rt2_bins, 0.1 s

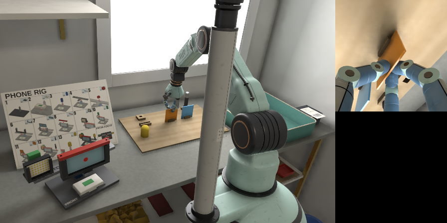R 626 -97 85, 12 -2 -99, 99 1 12, 1, tips 0 -10 147, 6 5 147, -6 4 147. Base. Camera -469 579 772, 75 -45 -48, -47 -88 8

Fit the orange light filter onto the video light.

0 128 128 128 128 128 128 243 128 128 128 129 128 128 128 128 128 128 128 128
